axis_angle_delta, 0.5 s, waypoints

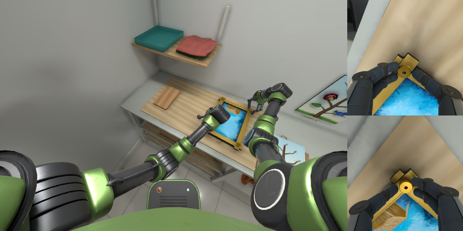R 640 -580 857, -5 -2 -100, -95 -30 5, 25, tips 0 -21 145, 12 20 146, -12 22 147. L 486 -223 857, -5 1 -100, 100 -4 -5, 24, tips 0 21 144, 12 -19 146, -12 -20 146. Base. Head 0 55. Camera 106 -3 1538, 57 0 -82, 0 -100 0

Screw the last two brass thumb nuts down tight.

right position: 0.1 0.1 -0.1; rotation: 0.01 -0.02 1.00 47.8; gripper: 3.1; thumb: 0.0 -0.4 0.1; index: 0.0 0.3 0.1; middle: 0.0 0.1 0.0
left position: 0.1 0.1 -0.2; rotation: 0.01 -0.02 1.00 47.8; gripper: 3.1; thumb: 0.0 0.3 0.1; index: 0.0 -0.3 0.0; middle: 0.0 -0.3 0.0
base: 0.0 0.0 0.0
head: 0.0 -0.1
